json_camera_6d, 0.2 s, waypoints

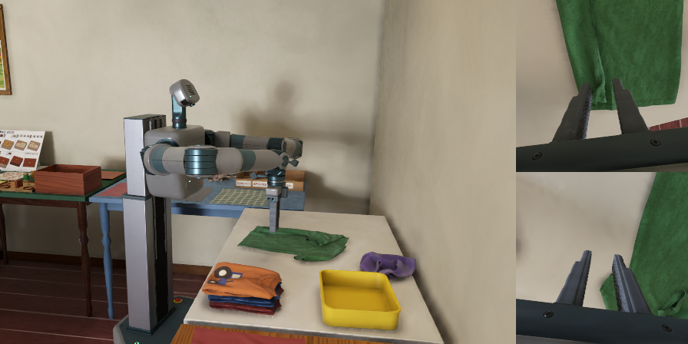R 61 208 1622, -3 98 20, 27 -19 95, 32. L 75 144 1872, -2 98 19, -27 18 -95, 32. Base. Camera 1472, 2 -97 -22
{"right": {"position": [0.061, 0.208, 1.622], "rotation": [-0.963, -0.082, 0.257, 0.268, -0.186, 0.945], "gripper": 0.032}, "left": {"position": [0.075, 0.144, 1.872], "rotation": [0.964, 0.066, -0.259, -0.267, 0.183, -0.946], "gripper": 0.032}, "base": [0.000, 0.000, 0.000]}

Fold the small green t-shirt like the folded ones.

{"right": {"position": [0.111, 0.226, 1.603], "rotation": [-0.963, -0.076, 0.258, 0.268, -0.190, 0.944], "gripper": 0.032}, "left": {"position": [0.019, 0.170, 1.854], "rotation": [0.963, 0.079, -0.256, -0.267, 0.188, -0.945], "gripper": 0.032}, "base": [0.000, 0.000, 0.000]}
